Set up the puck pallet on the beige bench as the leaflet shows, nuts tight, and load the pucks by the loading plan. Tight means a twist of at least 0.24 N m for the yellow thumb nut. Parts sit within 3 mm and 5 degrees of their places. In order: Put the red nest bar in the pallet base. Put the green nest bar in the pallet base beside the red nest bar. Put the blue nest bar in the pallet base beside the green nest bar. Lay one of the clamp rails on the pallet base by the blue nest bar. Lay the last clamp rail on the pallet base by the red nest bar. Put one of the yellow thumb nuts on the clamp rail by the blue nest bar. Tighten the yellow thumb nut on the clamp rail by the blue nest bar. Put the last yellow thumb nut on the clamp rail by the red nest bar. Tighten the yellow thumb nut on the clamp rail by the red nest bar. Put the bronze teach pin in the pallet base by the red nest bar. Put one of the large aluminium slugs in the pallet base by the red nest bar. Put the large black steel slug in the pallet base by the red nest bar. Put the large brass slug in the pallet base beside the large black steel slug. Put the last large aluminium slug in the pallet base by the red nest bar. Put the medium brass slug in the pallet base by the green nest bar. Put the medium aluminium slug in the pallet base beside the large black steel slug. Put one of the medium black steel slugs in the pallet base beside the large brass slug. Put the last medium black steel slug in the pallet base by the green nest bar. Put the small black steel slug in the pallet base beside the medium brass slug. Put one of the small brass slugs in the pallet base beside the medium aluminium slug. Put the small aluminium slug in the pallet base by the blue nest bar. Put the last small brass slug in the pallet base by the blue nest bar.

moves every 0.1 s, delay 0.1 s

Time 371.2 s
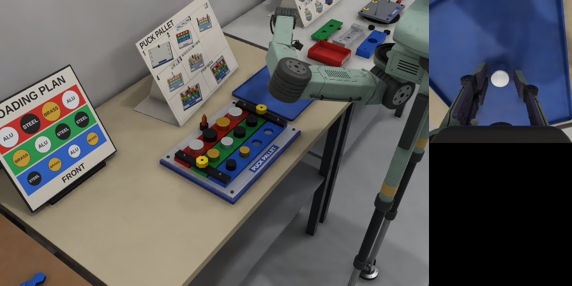C541 R559736605500600500450500587043e551674515

hold
hold
hold
hold
hold
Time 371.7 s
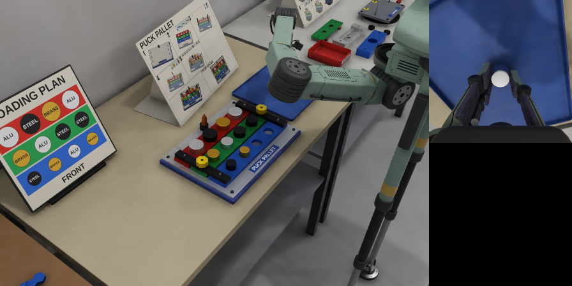C541 R559736605500600500450500587029e551674515

hold
R500498500
R500490499
R499480497
R497470489
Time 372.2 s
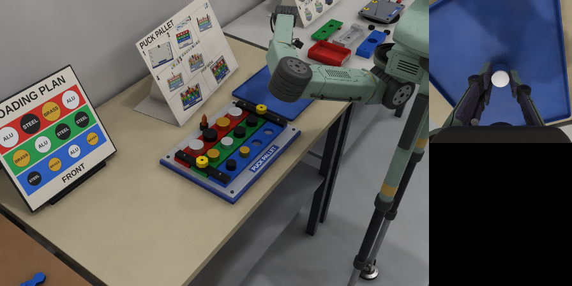C541 R559732604500600500450500587028e552673514

R494465479
R490468467
R487476457
R485485450
R484492448
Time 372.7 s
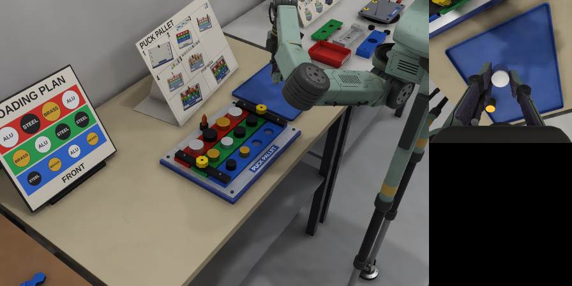C541 R553717586500600501450499587028e562671496

R484496447e530510459
R484499448e538498460
R484500447e539498464
R485500448e535504469
R484500447e538498473
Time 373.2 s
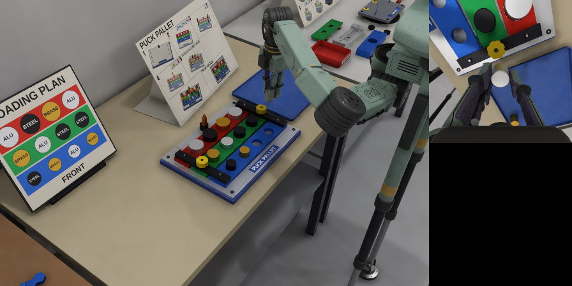C541 R545716557500600501450500587028e581674476

R484500448e537497477
R484502448e532503481
R484505450e531498485
R486511454e528499487
R489517462e520507489
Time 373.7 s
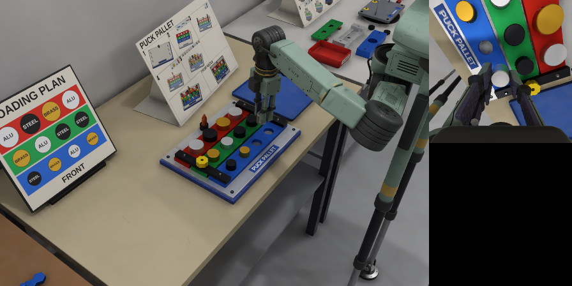C541 R537719530501600501450500587028e599674466

R493521476
R496519490
R499511498
hold
hold
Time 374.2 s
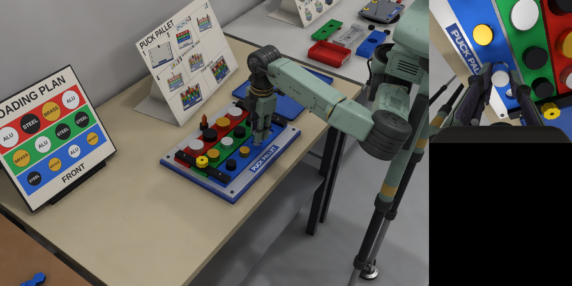C541 R535726523500600500450500587028e602678464

hold
R499505501
R499510501
R500513501
R500511500
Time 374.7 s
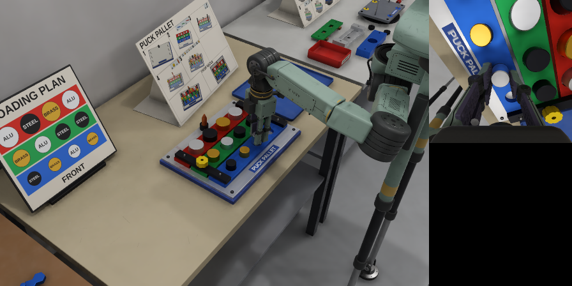C541 R535730523500600500450500587028e601680463

R500507500
hold
hold
R500501500500500500512
hold
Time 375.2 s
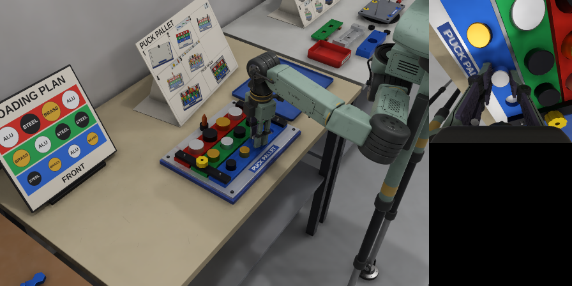C541 R535731523500600500450500587029e601680463

hold
hold
hold
hold
R500495500
R500485500
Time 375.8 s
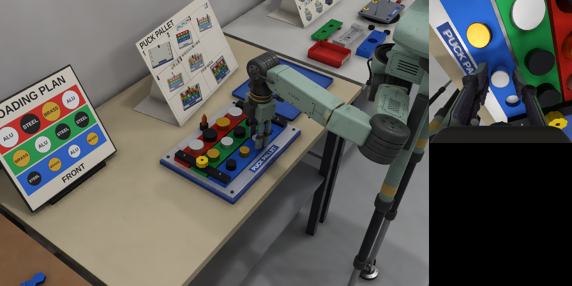C541 R535731523500600500450500587040e601680463

R503478505500500500504
R509474513
R517479524
R524490535
R529498542
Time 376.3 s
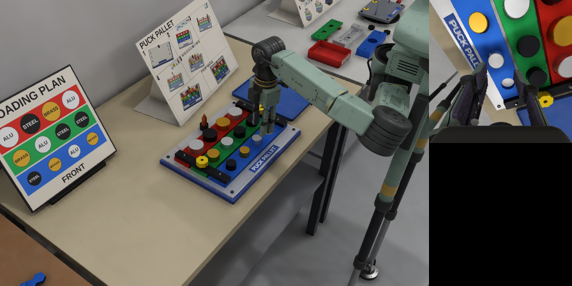C541 R540720531500600500450500587044e600674466

R530501543e489487509
R531500544e486484512
R531500544e482485515
R530500544e478488516
R531501545e468498520
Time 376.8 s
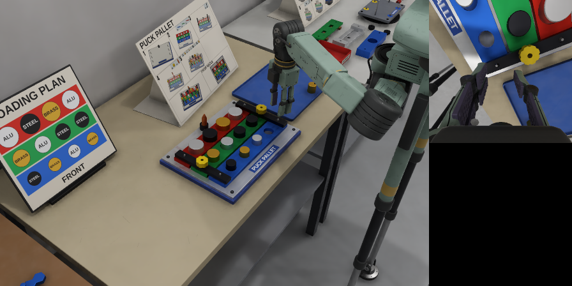C541 R558720557500600499450500587044e591666473

R531500544e465498524
R530500543e463499528
R531500544e459501535
R531501545e455506542
R530501545e459500547
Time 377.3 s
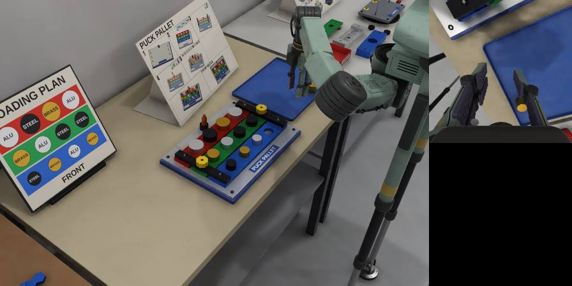C541 R573720578500600499450501587044e570665491

R530500544e462500552
R529502542e465504555
R526507538e470509554
R519512529e480506541
R511515516e490504522
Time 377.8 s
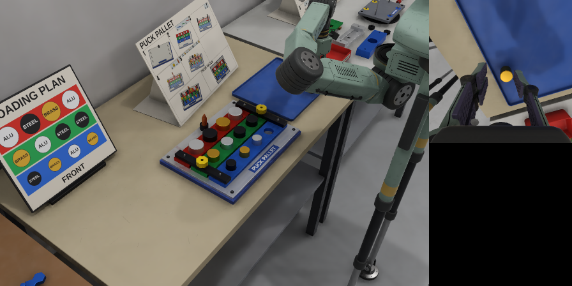C541 R588722600500600499450501587044e553666518

R504512506
R501506501
hold
hold
R500507501
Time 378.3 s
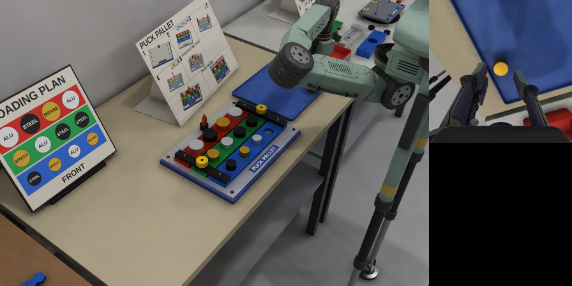C541 R590726602500600500450500587044e552667520

R500514501
R500518501
R500518500
R500515500
R500510500
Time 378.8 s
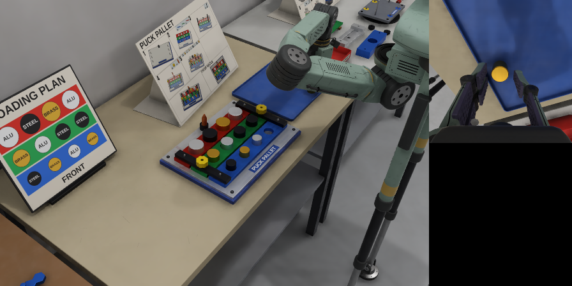C541 R590734603500600500450500587044e550670521

R500505500
hold
hold
R500500500500500500475
hold
hold
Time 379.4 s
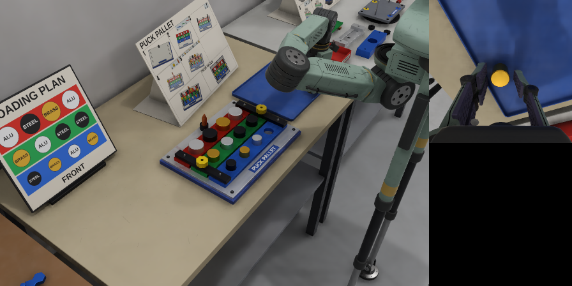C541 R590736603500600500450500587043e550670522

hold
hold
hold
hold
hold
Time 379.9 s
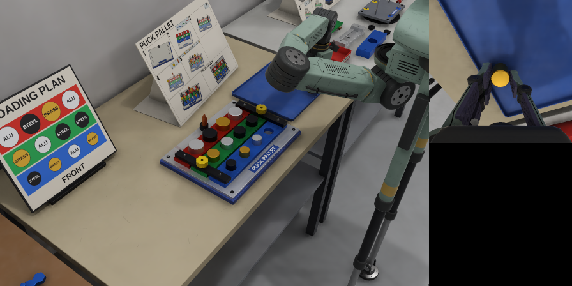C541 R590736603500600500450500587029e550670522

R500498500
R499491500
R498482498
R494473491
R489468483
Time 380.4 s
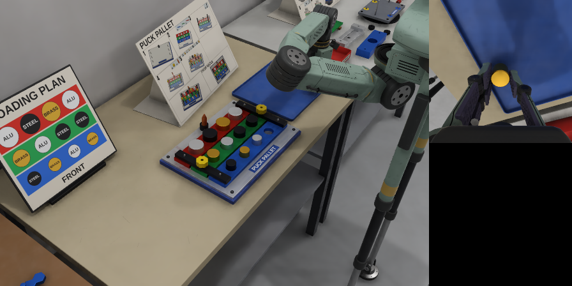C541 R589731602500600500450500587029e552668518

R482473473500500500500
R476479464
R473488460
R471493458e524518453
R471497458e534505453
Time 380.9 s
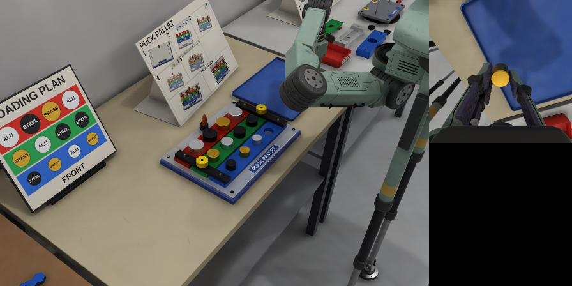C541 R578720585500600501450499587029e562675494

R471499457e538503456
R471500457e541499460
R471500458e539500466
R471499457e540495471
R472500458e535500476
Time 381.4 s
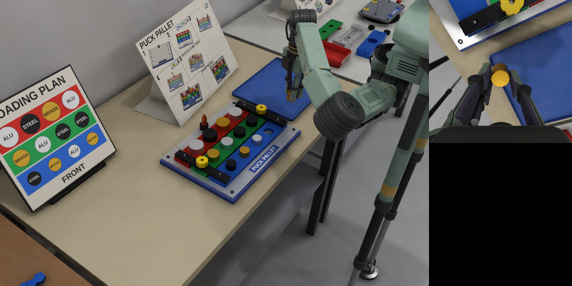C541 R561719560501600501450500587029e584676474

R471500458e532498481
R471502459e530495485
R474506463e523501488
R479511469
R486514480
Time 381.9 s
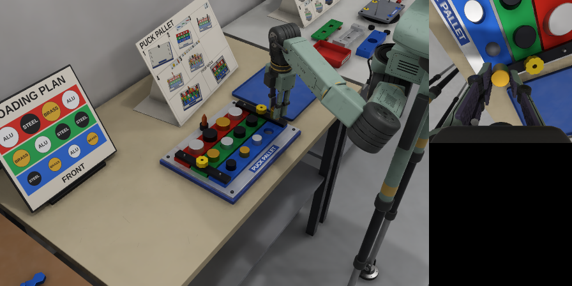C541 R548721541500600501450500587029e597678466

R493515490
R498510498
hold
hold
hold
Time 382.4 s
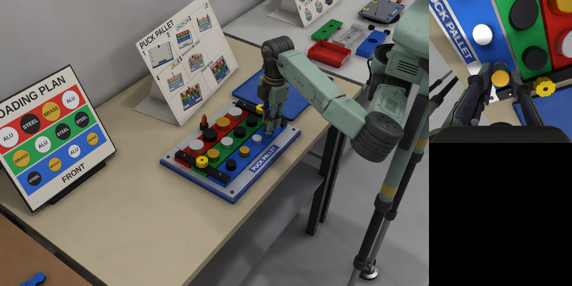C541 R545726537500600500450500587029e598680465

R501505500
R501510501
R501512501
R500511500
hold
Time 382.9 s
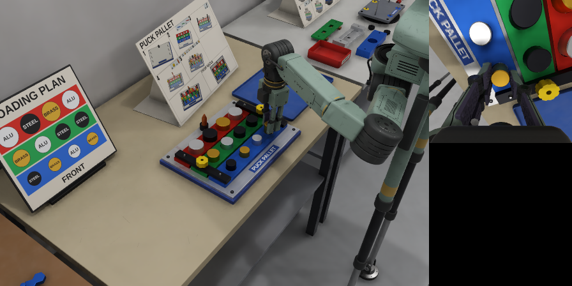C541 R545730537500600500450500587029e598683464

R500501500
hold
hold
R500501500500500500511
hold
hold
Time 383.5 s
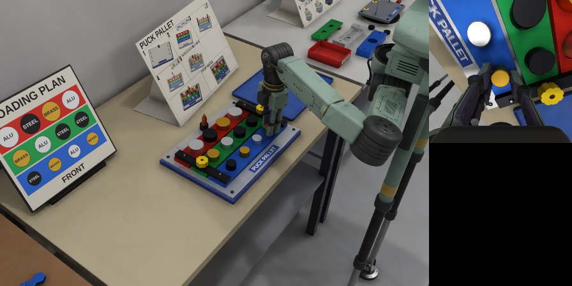C541 R545731537500600500450500587030e598683464

hold
R500498500
R500489500
R500478500500500500540
R500465500500500500540
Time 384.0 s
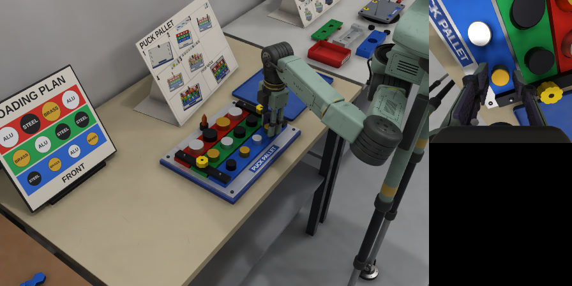C541 R545728537500600500450500587040e598681465

R500454500500500500540
R500448501500500500540
R500446502500500500540e499471510
R500449503500500500540e499471511
R499455504500500500540e497475512
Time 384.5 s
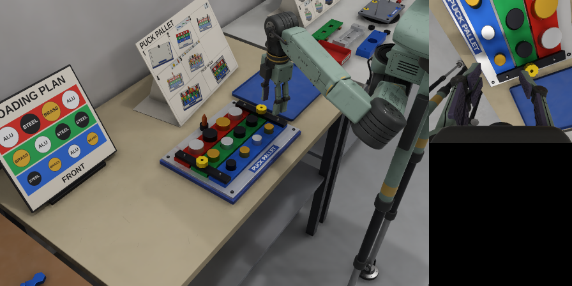C541 R545700537499600500450499586076e597667469

R499476507500500499540
R499496509500500499535
R499504506
hold
hold
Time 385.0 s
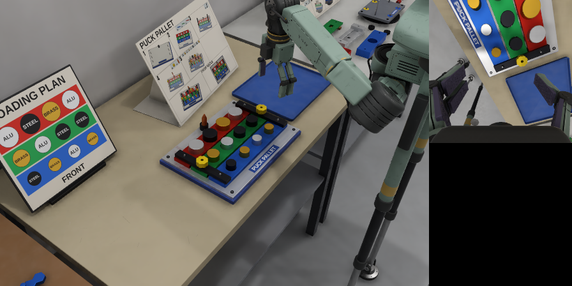C541 R545695540500600500450500586115e595664472

hold
hold
hold
hold
hold
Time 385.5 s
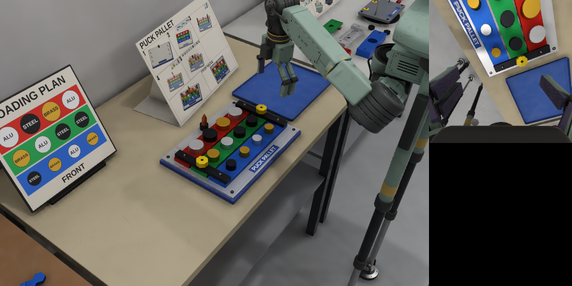C541 R545695540500600500450500586120e595664472

hold
hold
hold
hold
hold
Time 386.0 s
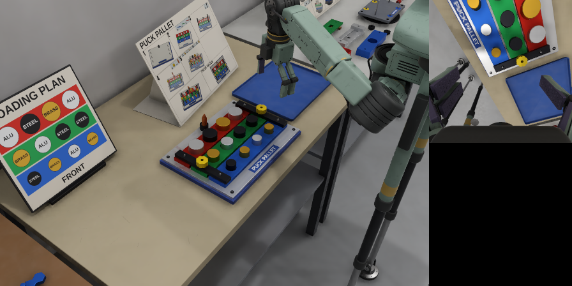C541 R545695540500600500450500586120e595664472

done
